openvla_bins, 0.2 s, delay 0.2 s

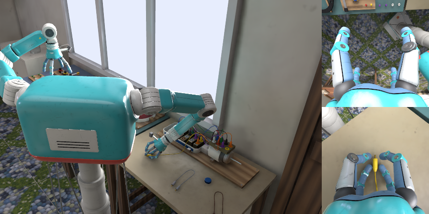R -72 272 1571, -72 60 34, 48 9 87, 29, tips 0 -21 123, 21 0 123, 0 21 123, -21 0 123. L -566 -199 1465, -1 86 51, 100 4 -4, 126, tips 0 73 123, 73 0 123, 0 -73 123, -73 0 123. Base. Camera 1046, 2 -86 -50

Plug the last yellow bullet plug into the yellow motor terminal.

128 129 128 128 128 128 40 128 131 128 126 128 128 128 126 128 130 128 128 128 128 128 128 128 128 255 128 128 128 128 128 128 128 128 128 128 128 128 128 128 128
